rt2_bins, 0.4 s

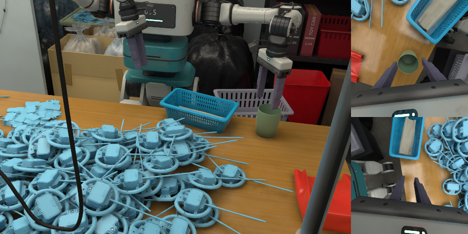R 355 12 195, 7 24 -97, 96 -29 0, 31. L 421 475 138, 1 -1 -100, -86 -52 0, 81. Camera 1611 334 749, -85 -13 -52, -17 99 3

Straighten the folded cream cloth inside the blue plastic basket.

0 140 188 113 124 130 128 193 131 69 131 118 122 53 198
